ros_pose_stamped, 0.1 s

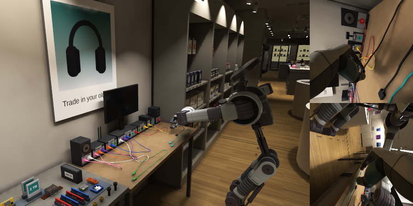R 417 -342 138, 61 44 -66, -50 86 12, 16, tips 21 33 153, 23 84 155, 9 54 92. L 759 -150 74, 23 71 -67, -97 20 -13, 6, tips 19 -38 153, 24 -75 155, 9 -55 79. Base. Camera -138 1760 835, 49 -84 -24, -86 -50 1
right_pose: {position: {x: 0.4174, y: -0.3421, z: 0.1385}, orientation: {x: -0.214, y: 0.886, z: 0.157, w: 0.380}}
right_gripper: {position: 0.0159}
right_thumb: {thumb_x: 0.0210, thumb_y: 0.0326, thumb_z: 0.1531}
right_index: {index_x: 0.0232, index_y: 0.0836, index_z: 0.1545}
right_middle: {middle_x: 0.0088, middle_y: 0.0542, middle_z: 0.0924}
left_pose: {position: {x: 0.7586, y: -0.1500, z: 0.0739}, orientation: {x: -0.598, y: 0.689, z: 0.211, w: 0.350}}
left_gripper: {position: 0.0061}
left_thumb: {thumb_x: 0.0191, thumb_y: -0.0382, thumb_z: 0.1533}
left_index: {index_x: 0.0241, index_y: -0.0745, index_z: 0.1550}
left_middle: {middle_x: 0.0091, middle_y: -0.0549, middle_z: 0.0791}
base: {forward: 0.0000, left: 0.0000, turn_left: 0.000}

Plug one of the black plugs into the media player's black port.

right_pose: {position: {x: 0.4175, y: -0.3417, z: 0.1378}, orientation: {x: -0.215, y: 0.886, z: 0.157, w: 0.379}}
right_gripper: {position: 0.0161}
right_thumb: {thumb_x: 0.0213, thumb_y: 0.0323, thumb_z: 0.1531}
right_middle: {middle_x: 0.0088, middle_y: 0.0542, middle_z: 0.0926}
left_pose: {position: {x: 0.7871, y: -0.1230, z: 0.0879}, orientation: {x: -0.519, y: 0.750, z: 0.172, w: 0.371}}
left_gripper: {position: 0.0000}
left_thumb: {thumb_x: 0.0211, thumb_y: -0.0502, thumb_z: 0.1503}
left_index: {index_x: 0.0261, index_y: -0.0635, index_z: 0.1520}
left_middle: {middle_x: 0.0090, middle_y: -0.0550, middle_z: 0.0796}
base: {forward: 0.0001, left: 0.0000, turn_left: 0.000}
